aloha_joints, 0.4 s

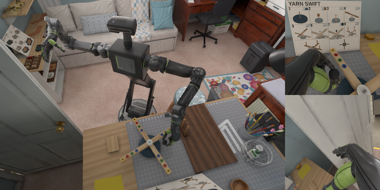R joints 78 85 -16 112 -77 86 -89, 372 -335 1386, 40 77 -49, 84 -52 -13, 96, tips 15 -12 123, 21 106 124, 4 106 125, -13 107 122, -28 104 102. L joints 70 92 -82 106 60 -33 89, 496 469 1018, 42 -43 -80, -71 -70 0, 13, tips 16 -28 124, 15 -67 125, 6 -45 63, -10 -43 56, -22 -42 51. Torso joints 465. Base. Camera 854 493 1970, -54 -26 -80, -39 92 -3
[1.224, 1.613, -1.423, 1.850, 1.040, -0.582, 1.547, 0.13, 0.016, -0.028, 0.124, 0.015, -0.067, 0.125, 0.006, -0.045, 0.063, -0.010, -0.043, 0.056, -0.022, -0.042, 0.051, 1.366, 1.490, -0.285, 1.958, -1.352, 1.499, -1.554, 1.00, 0.015, -0.012, 0.123, 0.021, 0.106, 0.124, 0.004, 0.106, 0.125, -0.013, 0.107, 0.122, -0.028, 0.104, 0.102, 0.465, 0.000, 0.000, 0.000]

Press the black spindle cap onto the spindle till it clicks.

[1.181, 1.563, -1.431, 2.038, 0.707, -0.714, 1.945, 0.00, 0.016, -0.043, 0.119, 0.017, -0.051, 0.120, 0.006, -0.045, 0.063, -0.011, -0.043, 0.056, -0.022, -0.042, 0.051, 1.366, 1.490, -0.285, 1.958, -1.352, 1.499, -1.554, 1.00, 0.015, -0.012, 0.123, 0.021, 0.106, 0.124, 0.004, 0.106, 0.125, -0.013, 0.107, 0.122, -0.028, 0.104, 0.102, 0.465, 0.000, 0.000, 0.000]
